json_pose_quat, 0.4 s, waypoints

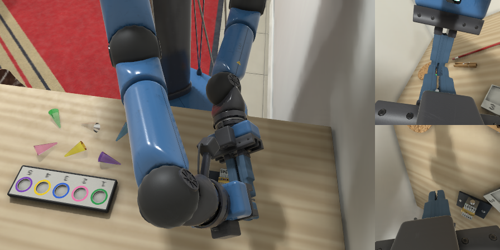R 716 -214 95, 9 61 -78, -33 -72 -60, 2. L 682 -203 101, 93 -34 -12, -34 -73 -60, 9. Camera 840 -395 635, -51 25 -82, 45 89 0
{"right": {"position": [0.716, -0.214, 0.095], "rotation": [0.328, -0.928, 0.176, 0.014], "gripper": 0.002}, "left": {"position": [0.682, -0.203, 0.101], "rotation": [0.099, -0.657, 0.357, -0.656], "gripper": 0.009}}

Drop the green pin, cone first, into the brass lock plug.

{"right": {"position": [0.716, -0.213, 0.096], "rotation": [0.328, -0.928, 0.175, 0.014], "gripper": 0.004}, "left": {"position": [0.693, -0.206, 0.101], "rotation": [0.100, -0.656, 0.357, -0.658]}}
